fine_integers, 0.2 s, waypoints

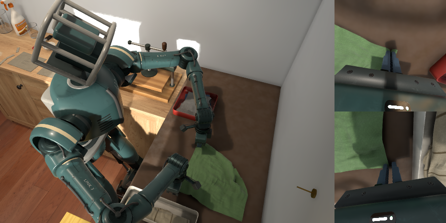R 421 -101 14, 0 -3 -100, 0 -100 3, 11. L 458 156 14, 1 1 -100, -15 99 1, 3. Base. Camera 529 -540 1017, -21 63 -75, 95 33 1
42097,-10142,1396,31149,65,-24,1101,45814,15620,1363,-2431,31256,177,323,0,0,0

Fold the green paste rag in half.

42407,-9506,2396,31064,131,-54,1912,45768,15697,964,-2424,31304,218,547,-54,6,1
